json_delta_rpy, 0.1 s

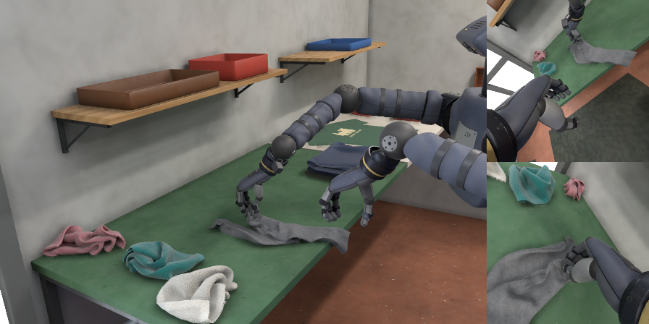R 703 -43 56, -1 0 -100, 100 0 -1, 0, tips 16 47 121, 19 62 126, 3 55 125, -13 51 122, -28 54 110. L 459 289 193, 0 0 -100, -82 58 0, 52, tips 15 -13 124, 21 -80 125, 4 -80 125, -13 -81 122, -27 -83 109. Base. Camera 601 1229 647, 9 -94 -32, -100 -7 -5

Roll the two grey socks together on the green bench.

{"right": {"position": {"x": 10.0, "y": 0.0, "z": -0.4}, "rotation": {"roll": 0.0, "pitch": -0.9, "yaw": -0.2}}}
